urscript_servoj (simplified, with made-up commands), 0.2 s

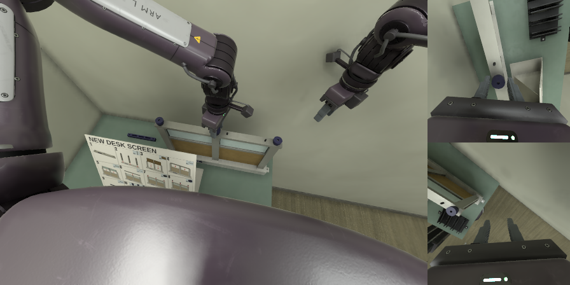R joints 124 45 -126 97 -76 21 97, 508 -272 358, 0 -1 -100, 65 -76 0, 38. L joints 122 15 -129 110 -52 19 -107, 430 61 288, 0 0 -100, -95 31 0, 38. Torso joints 939. Base. Camera 121 11 772, 47 9 -88, 19 -98 0
right: servoj([2.1581, 0.7843, -2.1989, 1.6979, -1.3345, 0.3708, 1.6876])
right: rq_move(167)
left: servoj([2.1359, 0.2643, -2.2509, 1.9269, -0.9158, 0.3399, -1.8652])
left: rq_move(167)
set_torso([0.939])
set_base([0.000, 0.000, 0.0000])

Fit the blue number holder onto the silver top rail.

right: servoj([2.1571, 0.7826, -2.1991, 1.6956, -1.3341, 0.3713, 1.6871])
left: servoj([2.1415, 0.2663, -2.2511, 1.9251, -0.9184, 0.3471, -1.8716])
set_base([0.000, 0.000, -0.0002])
